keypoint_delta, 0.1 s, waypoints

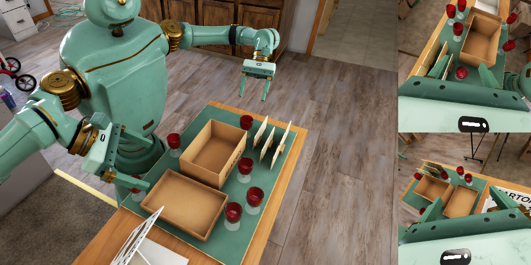R -139 443 361, 76 65 6, 8 0 -100, 110. L 167 558 750, -28 65 -71, -93 1 37, 70. Base. Camera 759, -3 70 71, 100 4 0

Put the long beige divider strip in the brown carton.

R466488496499501500499501500 L527517480539498483465499514 B500500500
